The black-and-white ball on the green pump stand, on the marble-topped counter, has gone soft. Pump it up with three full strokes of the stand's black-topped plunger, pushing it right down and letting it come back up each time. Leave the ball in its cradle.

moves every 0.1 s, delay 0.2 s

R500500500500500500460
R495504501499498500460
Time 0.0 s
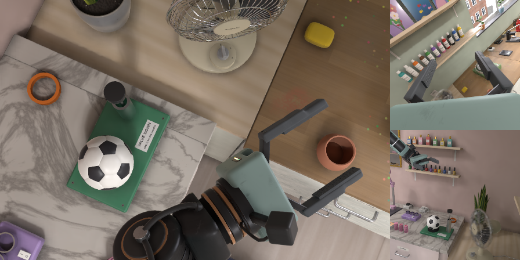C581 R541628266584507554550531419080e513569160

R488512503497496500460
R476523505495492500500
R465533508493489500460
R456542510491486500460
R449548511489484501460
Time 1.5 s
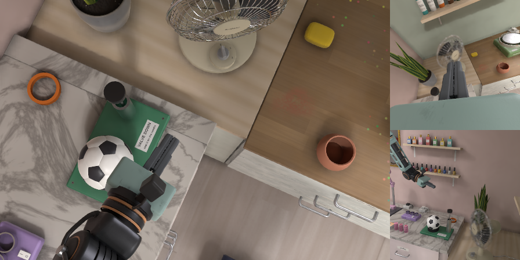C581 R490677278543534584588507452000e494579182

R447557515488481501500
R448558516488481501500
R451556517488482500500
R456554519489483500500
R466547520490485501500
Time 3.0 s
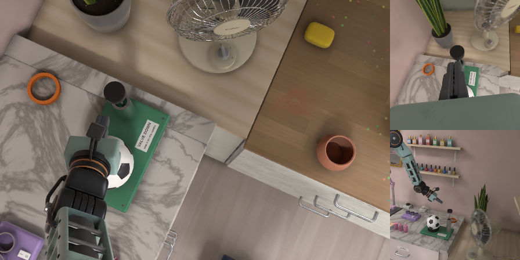C581 R458716292506558582600500493000e483599205

R503504522
R505511536
R505517543
R505524539e502529528
R504528530
R502534517
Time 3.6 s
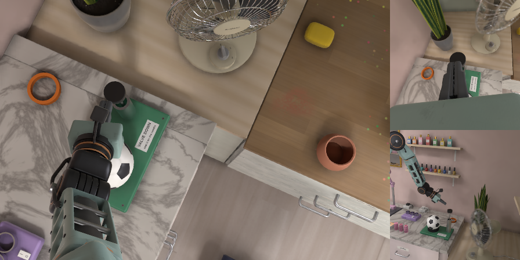C581 R459720303506558581600500492000e483606212

R502539508
R500544502
R500546500
R500545500
R501539500
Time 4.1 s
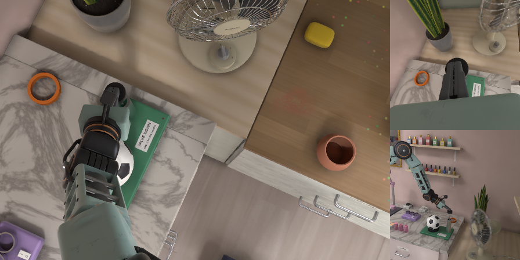C581 R460733309506557582600500493000e481618221

R501531500
R501527500
R501524500
R501520500
R501511500
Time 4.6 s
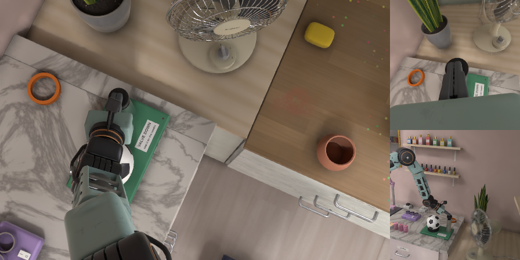C581 R460743309506556583600500493000e480626224

R501501500
R501483500
R501466500
R500460500
R501461500e508469483
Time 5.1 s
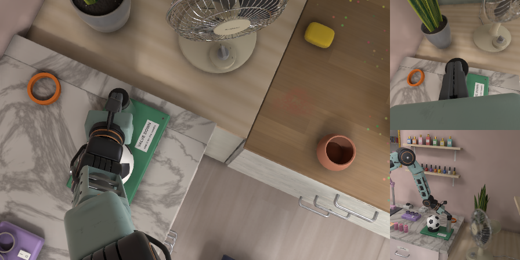C581 R460739309506556582600500493000e481620222

R500472500e507479488
R500486500
R500505500
R500521500
R501535500
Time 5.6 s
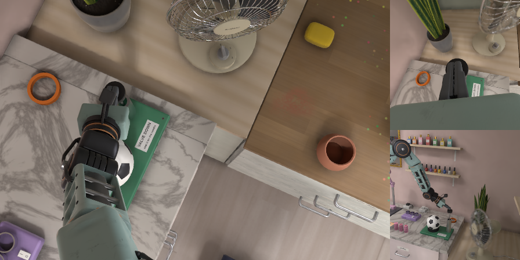C581 R460728309506558581600500493000e483613218

R501544500
R501544500
R501539500
R501531500
R501527500
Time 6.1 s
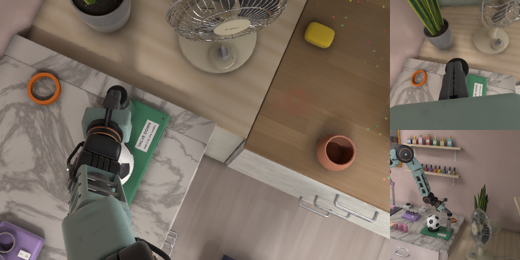C581 R460739309506556582600500493000e481623223

R501524500
R501521500
R501511500
R501501499
R501483500
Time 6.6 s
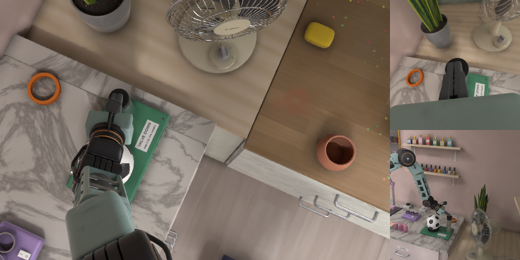C581 R460744309506555583600500493000e480626225

R501466500
R501460500
R501461500e508469484
R501472500
R501486500
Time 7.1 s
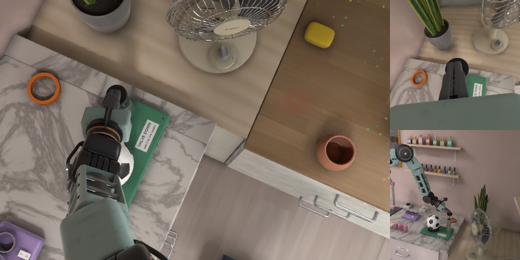C581 R460732309506557582600500493000e482615219

R500505500
R500521500
R500536499
R500544500
R500544500
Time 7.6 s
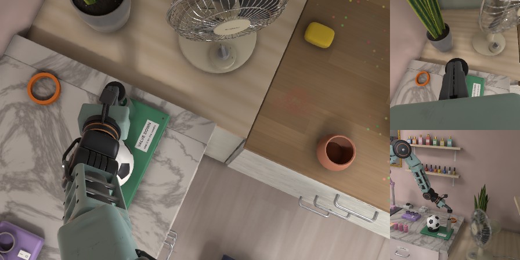C581 R460731309506557582600500493000e482616220

R500538500
R500531500
R500527500
R500524499
R500521499
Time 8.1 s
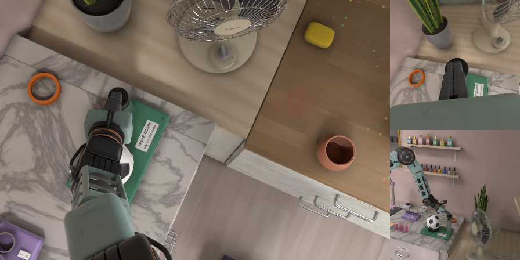C581 R460742309506556583600500493000e480625224

R500511499
R500501499
R500483499
R500466500
R500457500
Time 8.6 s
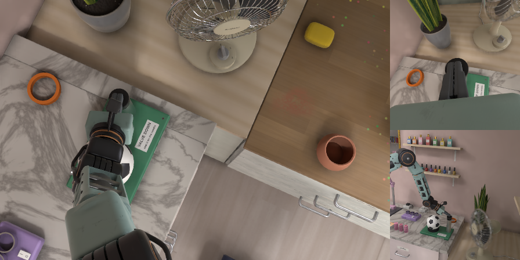C581 R460742309506556583600500493000e480623223

R500456500e509465481
R500468500
R500482500
hold
hold
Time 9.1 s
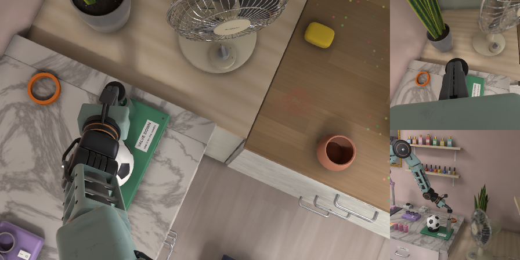C581 R460727309506558581600500493000e483612217

hold
hold
hold
R506493494
R513487488500500500540
R524480480500500500540
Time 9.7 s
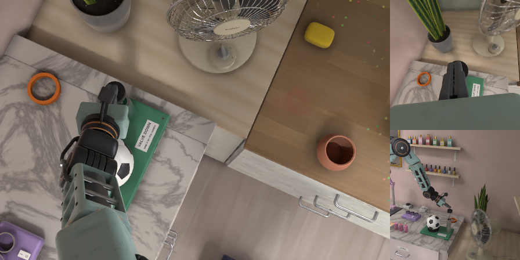C581 R460726309506558582600500493000e483611216

R533477472500500500540
R541476466500500500540
R546477461500500500540
R549480458500500500540
R550483457500500500529
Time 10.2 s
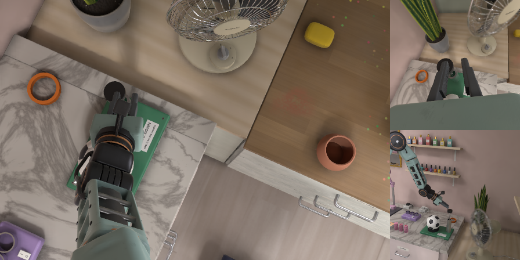C581 R471718299506557582600500493050e492599210

R548486459
R544489462
R537493469
R528496476
R518498485
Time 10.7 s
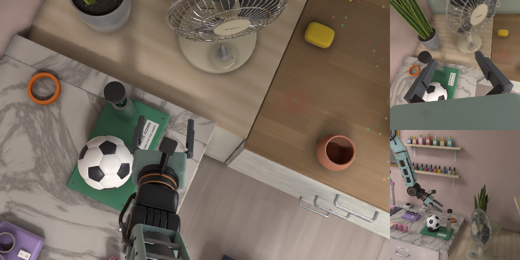C581 R490711283506557582600500493080e503588202

hold
hold
hold
hold
hold
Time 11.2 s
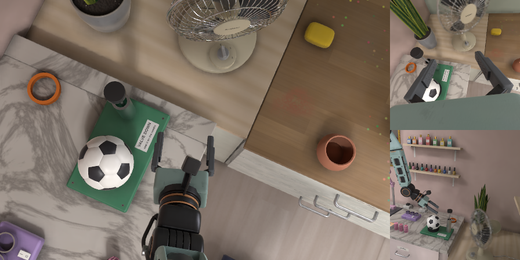C581 R496711278506557582600500493080e506587200

hold
hold
hold
hold
hold
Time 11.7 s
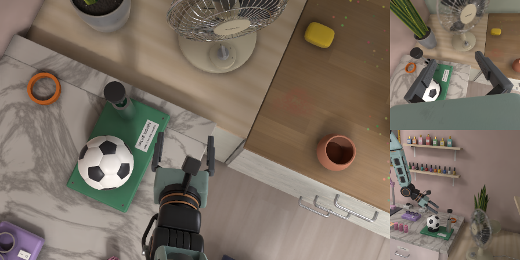C581 R496711278506557582600500493080e506587200

hold
hold
hold
hold
hold
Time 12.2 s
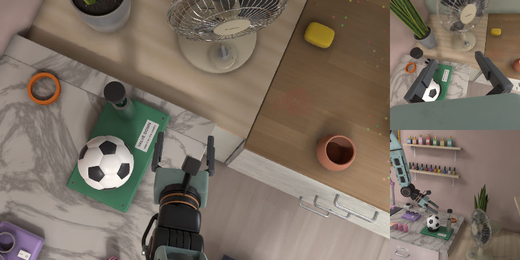C581 R496711278506557582600500493080e506587200

done
